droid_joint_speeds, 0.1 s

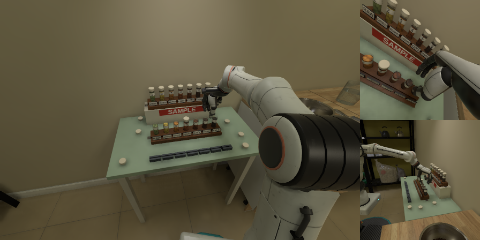R joints -3 13 90 1 48 -35, 711 88 147, 1 0 -100, 95 31 1, 44, tips 21 33 176, 34 99 178, 9 99 178, -14 57 94, -31 56 84. Torso joints 355. Base. Head 7 38. Camera 27 168 614, 78 10 -62, 13 -99 0

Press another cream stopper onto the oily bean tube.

[0.35, 0.33, -0.42, 0.19, 0.21, -0.51, 0.67, 0.000, 0.000, 0.000, 0.000, 0.000, 0.000, 0.000, 0.000, 0.000, 0.000, 0.000, 0.000, 0.000, 0.000, 0.000, 0.000, 0.000, 0.000, 0.00, 0.00, 0.00]
